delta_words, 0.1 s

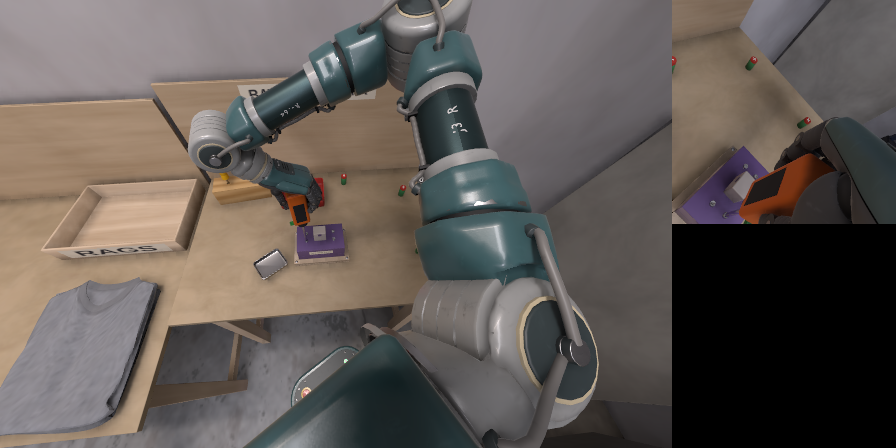R -90 413 339, 0 100 -3, 95 0 32, 36, tips 15 19 124, 20 70 125, 4 70 125, -13 70 121, -28 66 109. Base. Head -35 56. Camera 656, 0 83 56, 100 0 0

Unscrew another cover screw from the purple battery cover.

R up 6 tipaway 0 close 15t501543483i500477492m501486495r501493498l500500500 B500500500 E501500
